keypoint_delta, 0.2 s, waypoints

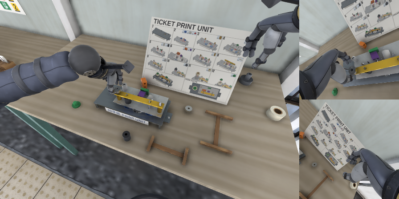R 286 240 347, 0 100 0, 9 0 100, 36, tips 15 21 125, 23 72 125, 6 73 125, -10 40 66, -21 39 59. L -133 406 402, 0 100 0, -11 0 -99, 40, tips 6 -18 124, 24 -73 126, 7 -73 126, -10 -40 66, -21 -39 60. Base. Head 0 50. Camera 1375, -1 77 64, 100 1 0

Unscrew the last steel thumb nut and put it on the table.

R501500500500501496501501505t500499500m500500500r500500500l500500500 L503501488481499509519499488t509499501i500500500r500500500l500500500 B500500500 E502498
